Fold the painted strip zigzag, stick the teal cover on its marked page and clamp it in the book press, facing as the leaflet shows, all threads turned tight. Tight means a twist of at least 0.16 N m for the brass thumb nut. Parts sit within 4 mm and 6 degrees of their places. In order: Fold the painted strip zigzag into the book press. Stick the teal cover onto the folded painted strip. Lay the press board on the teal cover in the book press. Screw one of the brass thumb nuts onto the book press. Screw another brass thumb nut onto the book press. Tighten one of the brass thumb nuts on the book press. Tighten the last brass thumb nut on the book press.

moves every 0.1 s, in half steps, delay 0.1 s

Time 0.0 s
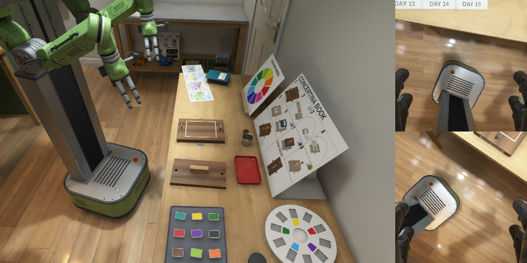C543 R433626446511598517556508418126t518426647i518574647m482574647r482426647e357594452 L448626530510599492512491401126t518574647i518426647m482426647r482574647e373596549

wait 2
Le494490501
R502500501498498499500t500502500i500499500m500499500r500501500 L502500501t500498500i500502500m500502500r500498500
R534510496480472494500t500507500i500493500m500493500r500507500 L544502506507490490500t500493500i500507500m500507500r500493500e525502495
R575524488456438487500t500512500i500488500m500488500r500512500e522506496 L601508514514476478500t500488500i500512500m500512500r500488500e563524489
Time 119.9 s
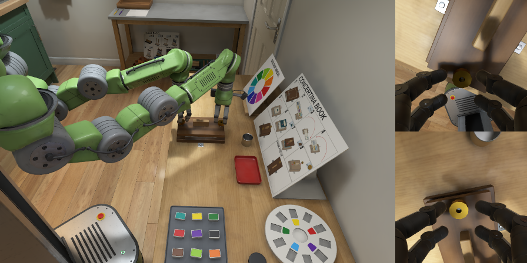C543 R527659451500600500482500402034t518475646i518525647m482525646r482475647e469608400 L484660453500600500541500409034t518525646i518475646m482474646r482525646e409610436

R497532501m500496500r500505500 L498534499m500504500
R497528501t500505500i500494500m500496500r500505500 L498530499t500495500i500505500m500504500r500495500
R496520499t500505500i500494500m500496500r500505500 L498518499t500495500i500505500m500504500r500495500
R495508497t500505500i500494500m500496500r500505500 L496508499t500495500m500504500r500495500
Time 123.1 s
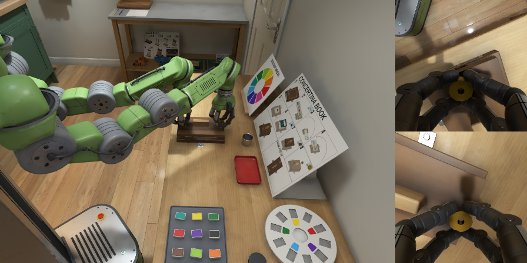C543 R528666452500600500598500518003t519489645i518508646m482506646r482494646e469611400 L484667452500600500560500580004t519510645i518489646m482495646r482506647e411625436

R491496496500614500500e503500502 L493496500500612500500e503500502
R491498496500616500500e503498502 L493496500500612500500e503500502
R491496496500616500500e502498504 L493498500500612500500e501500503
R491496496500616500500 L493498500500612500500
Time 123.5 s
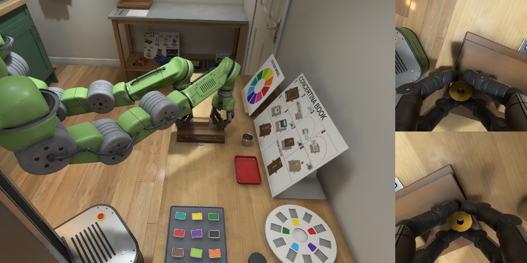C543 R527666452500600501580500440003t519489645i518508646m482506646r482494646e469611400 L484667452500600500599500512005t519510645i518489646m482494646r482506647e411625436

R492498497500616500500 L493496500500612500500
R492496497500608500500 L494496501500604500500
R492496497500570500500 L494498501501568498500
hold
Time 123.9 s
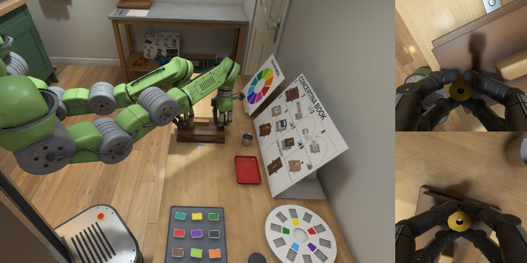C543 R527667451500600500521500402003t519488645i518507646m482505646r482493646e469606400 L484667452500600500584500446004t519510645i518489646m482494646r482506647e412628436

L494496501500504500500
hold
hold
hold
R493496500500496500500t499503499i500493496m500494496r500507496 L494496501500496500500t499497499i500507497m500506497r500491496
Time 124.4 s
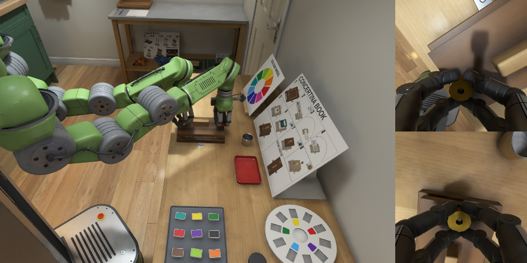C543 R527667451500600500519500402003t519488645i518507646m482505646r482493646e469606400 L484667452500600500583500445004t519510645i518489646m482494646r482506647e412628436

R493496500500494500500t499498501i500503499m500504500r500497499 L494496501500494500500t499503500i500500499m500496499r500503498
R494496498500486500500t499495502i500509501m500511501r500491501 L494496501501486498500t500507501i500495501m500490501r500510500
R494496498500446500500t499495501i500509501m500512501r500490501e503520502 L496496499501448498500i500494501m500488501r500511500
R494496498500402500500t500496501i500508501m500510501r500490501 L496496499500404500500t500505501i500494501m500488502r500511501
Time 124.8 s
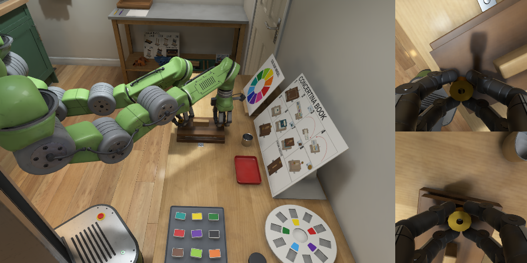C543 R527666452500600500535500406014t518484646i518514646m482514646r482486646e469607400 L484667452500600500591500459014t519516646i518485646m482487646r482513646e411627436

R494500498498380499500t500497500m500504500r500496500 L497500501500382500500i500497501m500494501
R496498499500376500500t500499500i500501500r500499500 L497500501500378500500t500501500i500499500m500499500r500502500
R496500499500376500500t500501500m500499500r500501500 L498498499500378500500t500499500m500501500r500499500
R497498498500374500500i500499500 L497496501500376500500t500499500i500501500
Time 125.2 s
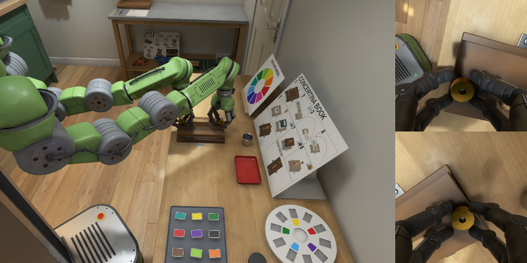C543 R527666452500600500595500467020t518482647i518518647m482517646r482482647e469612400 L484667452500600500590500543019t519518647i518483647m482482647r482519646e410622436

R497498498500376500500 L496498499501376498500m500501500
R497498498500376500500 L496498499501376498500
R497498498500376500500 L497498498500376500500
R496498499498376499500 L497498501500378500500
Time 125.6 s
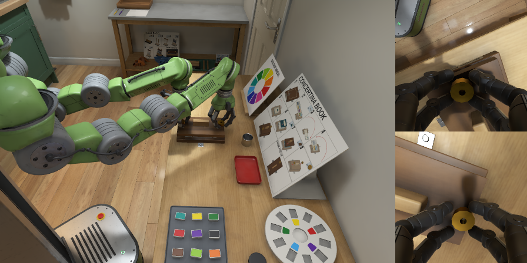C543 R527666451500600500584500554018t518483647i518517647m482517646r482483647e470615400 L484667452500600500522500597018t519517647i518483647m482483647r482517646e409617436

R496498499500376500500 L497498501500378500500
R496498499500376500500 L497498501500378500500
R497498498500376500500 L497498501501376498500
R497498498500374500500 L498498499501376498500
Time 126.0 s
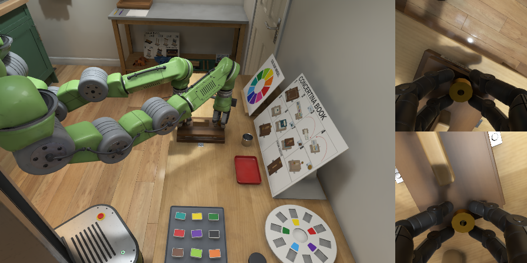C543 R527666452500600500511500599018t518483647i518517647m482517646r482483647e470618401 L484667453500600501439499579018t519517647i518483647m482483647r482517646e408612436

R496498499500374500500 L497498498498376499500
R496496499501376498500 L496498499498378499500
R496496499501376498500 L496498502500376500500
R495498497498376499500 L497498501500376500500
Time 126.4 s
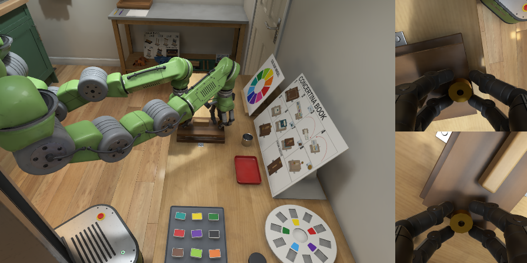C543 R527666452500600501429499570018t518483647i518517647m482517646r482483647e470620401 L484667452500600500400500502018t519517647i518483647m482483647r482517646e408612436

R497498498498376499500 L498498499501376498500
R496498499500374500500 L497500498501376498500
R497496498500374500500 L496498499500376500500
R497498498500376500500 L497498501500376500500
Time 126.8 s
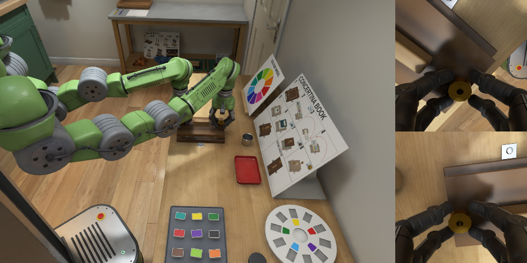C543 R527666452500600500401500488018t518483647i518517647m482517646r482483647e471621401 L484667452500600500436500424018t519517647i518483647m482483647r482517646e408612436

R496498499501376498500 L497498501501378498500
R496498499501376498500 L497498501501378498500
R494498498498376499500 L496498499500376500500
R495496497498382499500 L496498499500384500500
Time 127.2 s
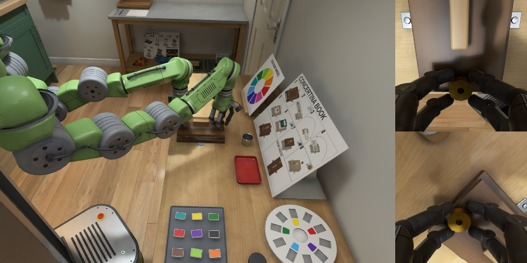C543 R527666452500600500447500415018t518483647i518517647m482517646r482483647e471622401 L484667452500600500519500402018t519517647i518483647m482483647r482517646e408612436

R497498498500422500500 L497498501500422500500
R497498498501466498500 L498498499501466498500
R496496499501490498500 L498498499501490498500
R494498498500498500500
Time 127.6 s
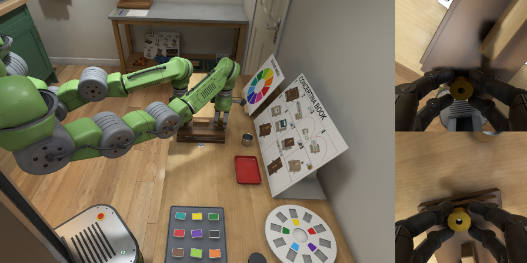C543 R527666451500600500481500402018t519483647i518517647m482517646r482483647e470623401 L484667452500600501552500415018t519517647i518483647m482483647r482517646e408612435

hold
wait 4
R497498498
hold
hold
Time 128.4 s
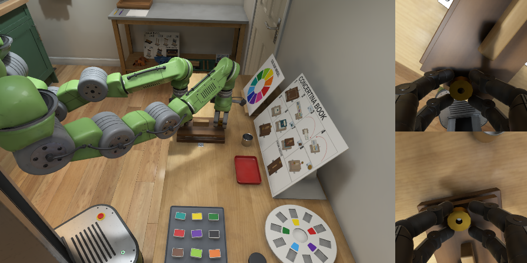C543 R527667451500600500481500402018t519483647i518517647m482517646r482483647e471622401 L484667452500600501552500415018t519517647i518483647m482483647r482517646e408612435

hold
Rt500505500i500495500m500495500r500505500 L496498499500502500500t500495500i500505500m500505500r500496500
R497496498500502500500
Rt500505500i500494500m500495500r500505500 L496500499500502500500t500495500i500506500m500505500r500495500
R495498497500504500500t500499500i500494500m500495500r500505500 L497500501500504500500t500499500i500501500m500505500r500495500
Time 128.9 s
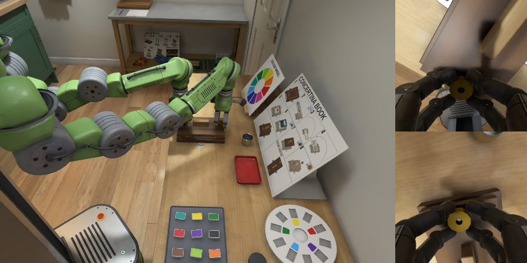C543 R527666451500600500480500402010t519487647i518513647m482513647r482487647e471622401 L484667452500600501551501414010t519513647i518487647m482487647r482514646e408612435

R494498498500506500500i500494500m500495500r500506500 L497498501500506500500m500505500r500495500
R495498497500514500500i500494499m500495500r500506499 L496498499500514500500m500505500r500495500
R497498498500550500500i500494499m500495500r500507499 L496498499500550500500m500506500r500495500
R497498498500590500500t500503499i500496498m500498499r500505498 L498500499500588500500m500500499r500495500
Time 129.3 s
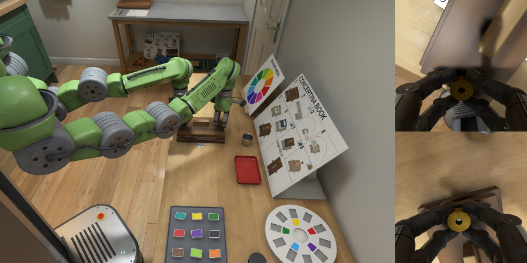C543 R527667451500600500464500407008t519485647i518508647m482508647r482490647e471622401 L484667453500600501536501407011t519513647i518486647m482492647r482509647e408613436

R497498498500612500500t500507497i500492496m500493496r500509496 L498500499500610500500t500497499i500505498m500503499r500498499
R497498498500616500500t500510496i500487494m500488494r500513494 L498500499499614502500t500494497i500510496m500507496r500493496
R497498498500618500500t500510496i500486493m500488494r500515493 L497498501499616502500t500491496i500514494m500513494r500489494
R498496496500618500500i500487494 L498498499498616499500t499491496i500515494m500513494r500487494
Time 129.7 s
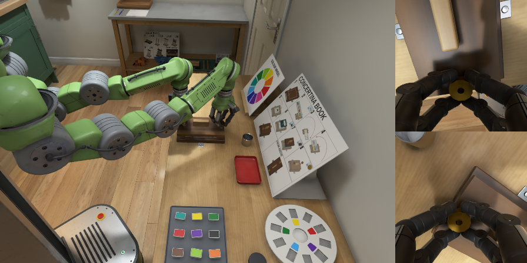C543 R527667452500600501407500462002t519488646i518507646m482506646r482492647e470621401 L484667453499600500458500409006t519510646i518488646m482494646r482507646e409616436

R496496495498616499500 L497498498498614499500
R497496493498616499500m500489495 L497496498500614500500
R497496493500616500500 L497496498500614500500
R497496493500616500500 L495496497500614500500
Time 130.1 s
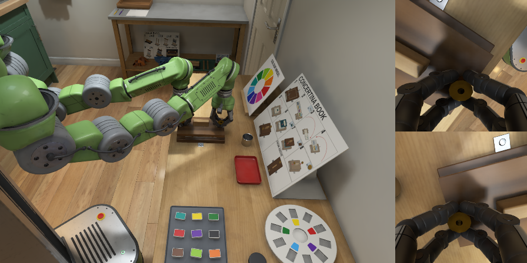C543 R527667452500600500410500543000t519490645i518506646m482506646r482493646e470618401 L484667453500600500405500469004t519509645i518489646m482495646r482507646e410620436

R496496492500616500500 L495496497500614500500
R496496492500616500500 L495498497500614500500
R495496489500616500500 L495496497500614500500
R494496491500616500500 L495496497500616500500
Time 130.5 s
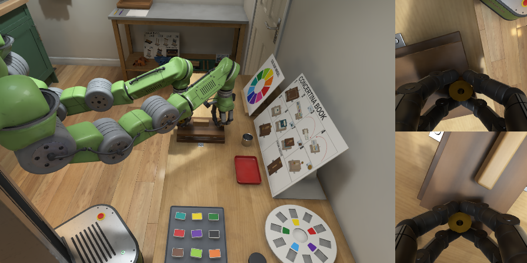C543 R527667452500600501472499596000t519491645i518506646m482507646r482493646e469615400 L484667453500600500413500549004t519509645i518489646m482494646r482507646e410624436

R494496491499616502500 L495496497500616500500
R494496491499616502500 L493496496500614500500
R493496493500616500500e503502502 L492496497500614500500e503494502
R493496493500616500500e503506502 L494496498502614501500e502488501
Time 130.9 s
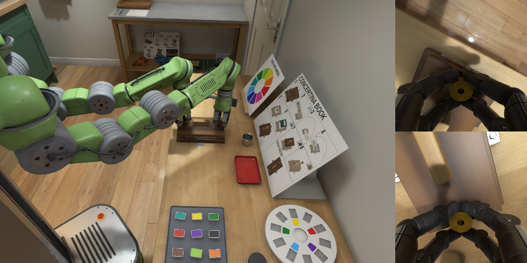C543 R527667452500600501552500585000t519492645i518507646m482507646r482494646e469611400 L484667453500600500477500597003t519509645i518490646m482495646r482507646e411626436

R493496493500616500500e505502503 L494496498502614501500e505494503
R493496493500616500500e503490502 L494496498500614500500e503498502
R493496493500616500500e502492501 L493496500500614500500
R493496493499616502500e503494502 L493496500500614500500e503498502
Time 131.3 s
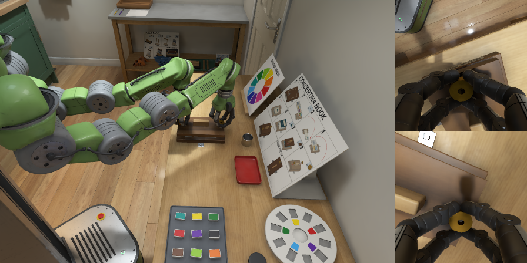C543 R527667452500600501598500518000t519492645i518507646m482507646r482494646e469611400 L484667452500600500556500583003t519509645i518490646m482495646r482507646e411626436

R492496494499616502500e504502505 L493496500500614500500e503494502
R492496494500616500500e503498502 L493498500500614500500e502492501
R492496494500616500500e500498500 L493496500501614498500
R492496494500614500500e503494502 L494496501501614498500e508510503
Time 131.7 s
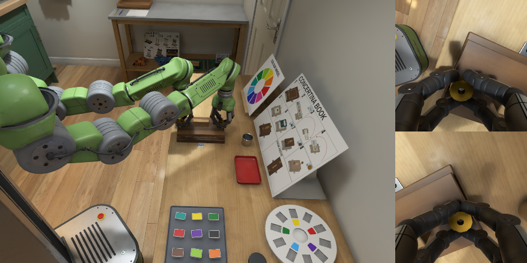C543 R527667452500600501579501439000t520491645i518507646m482506646r482494646e469611400 L484667452500600500599500515003t519509645i518490646m482495646r482507646e411626436

R492496494500610500500 L496496499500608500500
R492496497500598500500 L496496499500594500500
R492496497500560500500 L496496499500560500500
R492496497500522500500
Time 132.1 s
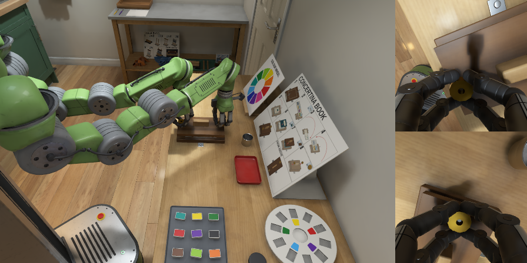C543 R527667451500600501526501403000t520491645i518506646m482506646r482493646e469608399 L484667452500600500588500453003t519509645i518490646m482495646r482507646e412628436

Re506514506 Lt499494498i500510496m500509496r500490496
Re506516506 Lt499496499i500508497m500507497r500492497
Re506510506 Lr500492496
hold
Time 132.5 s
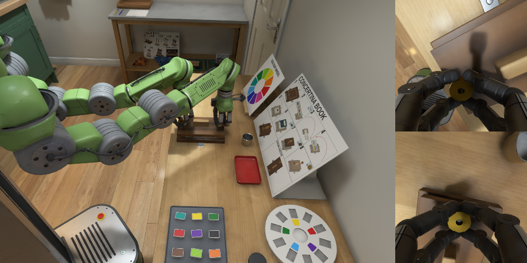C543 R527667451500600501524501403000t520491645i518506646m482506645r482493646e469610399 L484667452500600500588500452004t519510646i518490646m482495646r482507646e412628436

R494496498500500500500
hold
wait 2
R494498498500500500500
hold
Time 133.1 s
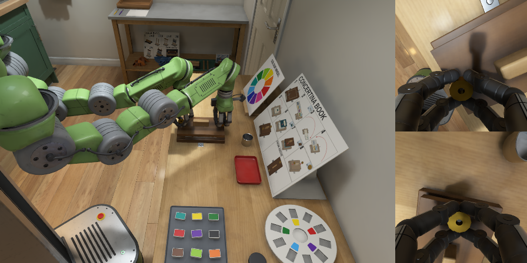C543 R527667451500600501523501403000t520491645i518506646m482506645r482493646e469609400 L484667452500600500588500452004t519510646i518490646m482495646r482507646e412628436

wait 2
Rt499506498i500487494m500489495
R494496498500496500500t499504498i500490495m500491496r500510495 Lt499497498i500507497m500505497r500494497
R494494498498494499500t499499500i500499498m500500499r500502498 L496498499500498500500t499501499i500501498m500498499r500501499
R492494497498492499500t499494501i500508500m500509501r500493500 L496498499501496498500t499506500i500495500m500491500r500507500
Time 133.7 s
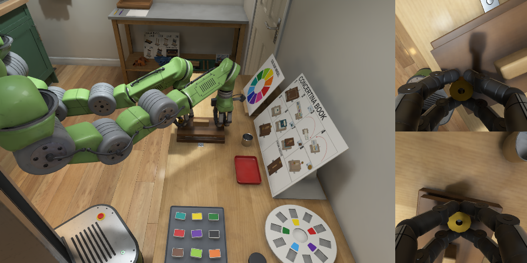C543 R527667451500600500524500403000t520490645i518506646m482506645r482492646e469609400 L484667452500600500588500452005t519511646i518489646m482494646r482508646e412628436

R494496498500484500500t499493501i500511501m500511501r500491500 L496496499501488498500t500506501i500494500m500489501r500509501
R494496498500446500500t499493501i500511501m500512501r500491501e505516503 L496496499500448500500t500506501i500494501m500489501r500510501
R493496500500402500500t499495501m500506501r500492501 L496498499500406500500m500493501r500505501
R494498498500380500500t499497501i500502500r500497500 L497498501500384500500t500501500i500499500m500498500r500502500
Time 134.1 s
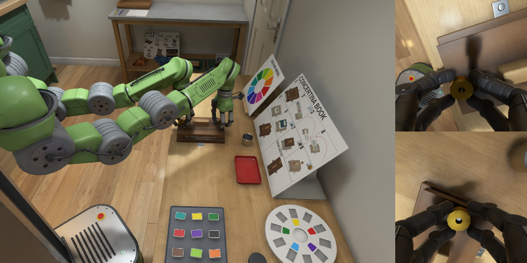C543 R527667451500600500558500419020t519482646i518517647m482517646r482483647e469612400 L484667452500600500599500486018t519517647i518483647m482483646r482517647e411626436

R496498499500376500500t499500500r500500501 L497498501500380500500
R497498498500376500500t500501500i500499500m500499500r500501500 L497498501500378500500m500501500
R496498499500374500500t500502500r500501500 L497498501501378498500
R497498498500376500500 L497498501501378498500
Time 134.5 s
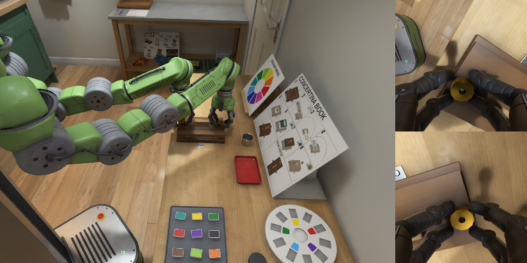C543 R527667451500600500600500495020t518482647i518518647m482517647r482482647e469615400 L484667452500600500574500567018t519517647i518483646m482483646r482517647e410621436

R496498499500376500500 L496498499500378500500
R497496498500376500500 L496498499500378500500
R496498499501376498500 L497498501500378500500
R497498498501374498500 L497498501501378498500
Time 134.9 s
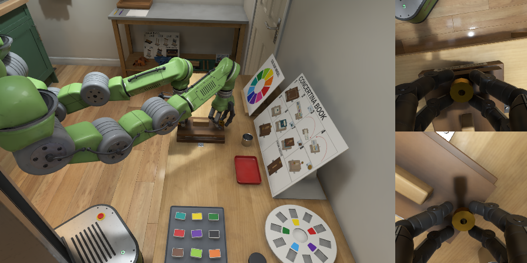C543 R527667451500600500567500574019t518483647i518518647m482517647r482483647e470618400 L484667452500600500495500600018t519517647i518483646m482483646r482517647e409615436

R496498499498376499500 L497498501501378498500
R497496498498376499500 L497498498500378500500
R496498499500376500500 L497498498498378499500
R497498498500376500500 L497498501500380500500
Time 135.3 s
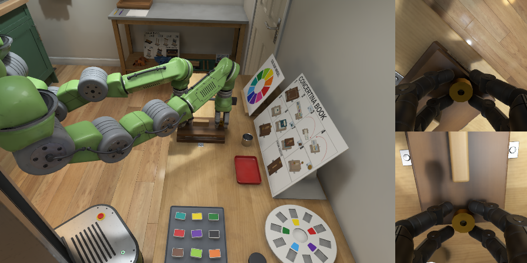C543 R527667451500600500483500599019t518483647i518517647m482517647r482483647e470620401 L484667452500600500420500560018t519517647i518483646m482483646r482517647e408612436

R496498499500376500500 L497498501500380500500
R496498499498376499500 L497498501501378498500
R497498498498374499500 L496500499501376498500
R495496497500374500500 L496498499500378500500
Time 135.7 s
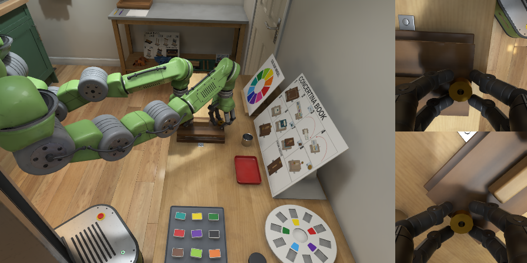C543 R527667451500600500412500548019t518483647i518517647m482517647r482483647e470621401 L484667452500600500403500477018t519517647i518483646m482483646r482517647e408612436

R495498497500376500500 L496498499500378500500
R496498499501376498500 L497498501501378498500
R496498499500376500500r500501500 L497498501501378498500
R496496499500376500500 L497498501501378498500
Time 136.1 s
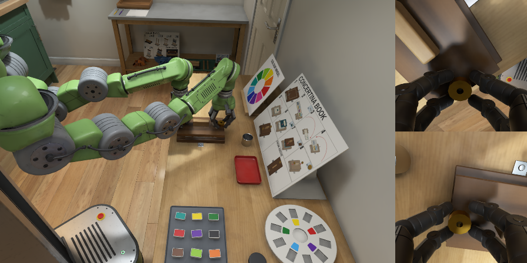C543 R527667451500600500408500461019t518483647i518517647m482517647r482482647e471622401 L484667452500600500456500410018t519517647i518483646m482483646r482517647e408612436

R497496498500376500500 L497498501500378500500
R497498498501374498500 L497498498500378500500
R497496498501384498500 L497498498501386498500
R494498498500426500500 L496498499501426498500
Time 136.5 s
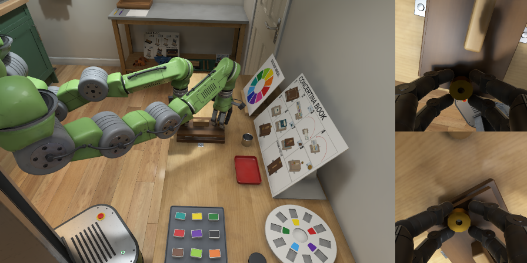C543 R527667451500600500471500404019t518483647i518517647m482517647r482483647e471623401 L484667452500600500539500408018t519517647i518483646m482483646r482517647e408612436

R496498499500470500500 L497498501
R496498499
hold
Le507548504
Le507548504
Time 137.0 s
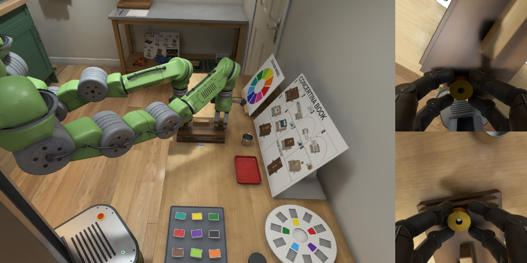C543 R527667451500600500483500401019t518483647i518517647m482517647r482483647e471622401 L484667452500600500550501414018t519517647i518483646m482483646r482517647e408612436

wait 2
R496498499500502500500t500506500i500495500m500494500r500506500 Lt500495500i500504500m500505500r500495500
hold
R495498497500502500500t500503500i500495500m500494500r500506500 L496498499500502500500t500495500i500504500m500505500r500495500
R495498497498504499500t500499499i500495500m500494500r500506500 L496498499500504500500i500505500m500505500r500495500
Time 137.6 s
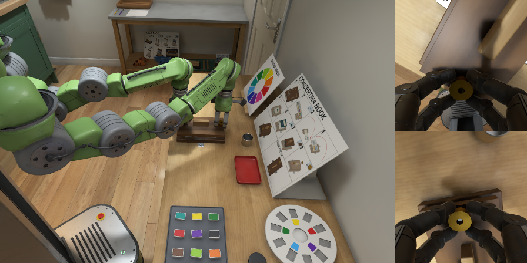C543 R527667452499600500482500402011t518486648i518513647m482512647r482488647e471622401 L484667452500600500550501413011t519513647i518486646m482487646r482513647e408612436

R495498497498506499500i500495500m500494500r500506500 L496498499500506500500t499500500i500505500m500505500r500495500
R495496497501514498500i500494499m500494499r500507499 L497500501500514500500i500499500m500505500r500495500
R495498497501550498500t500505499i500496498m500497498r500505498 L497500501500550500500i500499500m500505500r500497500
R497498498500590500500t500509497i500493496m500493496r500509495 L497500498500588500500t500498499i500503499m500501499r500498499
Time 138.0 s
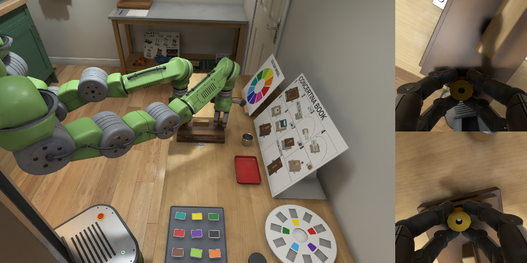C543 R527667451500600500466500406009t518484647i518509647m482507647r482491648e470623401 L484667453500600501535501406011t518514647i518487647m482492647r482510647e409613436

R497498498500612500500t500512495i500489494m500490494r500513493 L497500498498608499500t500494498i500510497m500504498r500493497
R498496496500616500500m500490495 L498498499498614499500t500491497i500516494m500508496r500489495
R496496495500616500500t500510496i500488495 L498498499500614500500t500491496i500517492m500512494r500488494
R496494495500618500500t500509497m500489495r500512494 L497498498500614500500t500491496i500516493m500511495r500489495
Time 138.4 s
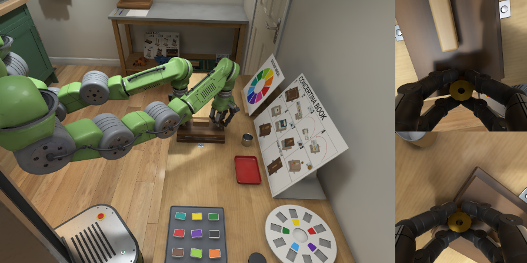C543 R527667452500600500408500460003t519489645i518508645m482505645r482494646e470622401 L484667453500600500457500410005t519511646i518490646m482494646r482507646e409617436

R497494493500618500500 L497498498500614500500i500514494m500511495r500488494
R497494493500616500500 L497496498500614500500t500492497
R497494493500616500500 L495496497500614500500
R498494492500616500500 L495496497500612500500
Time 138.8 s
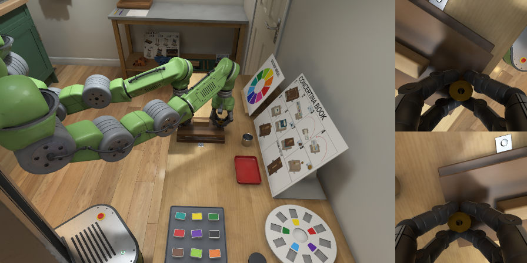C543 R527667452500600500409500541002t519490645i518507645m482504645r482494646e470619401 L484667453500600500405500470004t519510646i518490646m482494645r482507646e409621436

R497494491500618500500 L495498497500614500500
R495494489500618500500 L495498497500614500500
R494494491500616500500 L495496497502614501500
R494494491500616500500 L495496497502614501500
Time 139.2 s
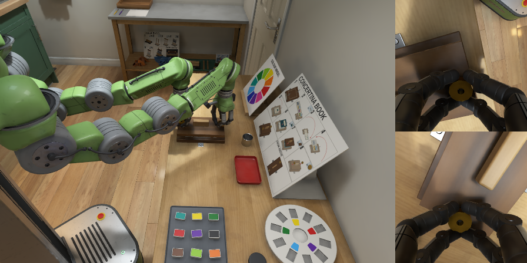C543 R527667452500600501470499595001t519491645i518508646m482505645r482495645e470616400 L484667453500600500413500549003t519509646i518490646m482494645r482507646e410624436

R494494491500616500500 L495498497500614500500
R491494492498616499500 L495496497500612500500
R493494493498616499500e502504504 L494496498500614500500e503496502
R493496493500616500500e503504502 L494496498500614500500
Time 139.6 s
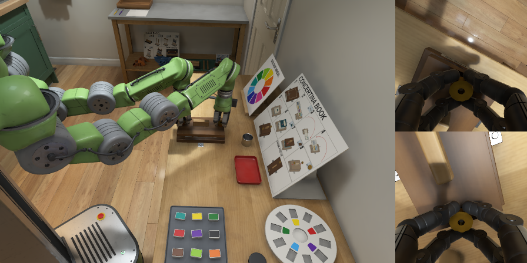C543 R527667452500600500550500586002t519492645i518510646m482506645r482496645e469613400 L484667453500600500476500597003t519510646i518490646m482495645r482507646e411626436

R493494493500616500500e503490502 L494496498500612500500e502494504
R492494494500616500500 L494496498500612500500
R492496494500616500500e502488501 L494498498500614500500
R492494494500616500500e503494502 L493498500500614500500e502496501
